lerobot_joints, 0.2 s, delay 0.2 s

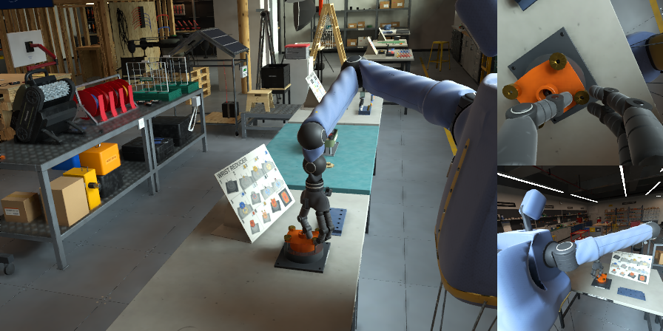R joints 104 50 -119 133 -71 -6 23, 542 -257 104, 0 0 -100, -83 55 0, 26, tips 0 -25 176, 15 24 178, -15 23 178. Torso joints 772. Base. Camera 282 1134 871, 31 -89 -33, -95 -31 -5
{"j1.pos": 103.6, "j2.pos": 49.9, "j3.pos": -119.1, "j4.pos": 132.5, "j5.pos": -70.5, "j6.pos": -6.1, "j7.pos": 23.0, "grip.pos": 17, "thumb_x.pos": 0.0, "thumb_y.pos": -24.7, "thumb_z.pos": 176.4, "index_x.pos": 15.2, "index_y.pos": 23.8, "index_z.pos": 178.0, "middle_x.pos": -15.2, "middle_y.pos": 23.3, "middle_z.pos": 177.6, "t1.pos": 772.2, "forward.pos": 0.0, "left.pos": 0.0, "turn_left.pos": 0.0}

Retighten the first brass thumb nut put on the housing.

{"j1.pos": 104.1, "j2.pos": 49.6, "j3.pos": -120.1, "j4.pos": 132.7, "j5.pos": -69.7, "j6.pos": -6.7, "j7.pos": 14.8, "grip.pos": 9, "thumb_x.pos": 0.0, "thumb_y.pos": -18.0, "thumb_z.pos": 176.4, "index_x.pos": 15.2, "index_y.pos": 16.2, "index_z.pos": 178.1, "middle_x.pos": -15.2, "middle_y.pos": 17.4, "middle_z.pos": 177.6, "t1.pos": 771.7, "forward.pos": 0.0, "left.pos": 0.0, "turn_left.pos": 0.0}
